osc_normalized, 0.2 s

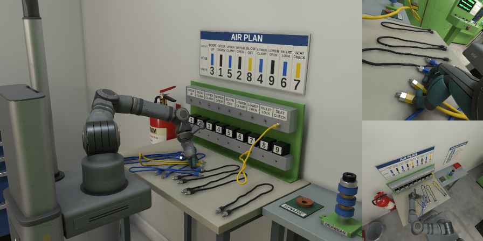R 481 46 851, 36 -11 -93, -66 -73 -18, 11, tips 14 23 90, 14 56 91, 5 36 62. Base. Camera -359 -955 1426, 58 76 -28, 80 -60 0

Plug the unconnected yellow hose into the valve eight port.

[-0.029, -0.028, -0.006, -0.115, 0.111, -0.098, 0.72, 0.000, 0.000, 0.000, 0.000, 0.000, 0.000, 0.000, 0.000, 0.000, 0.000, 0.000, 0.000]
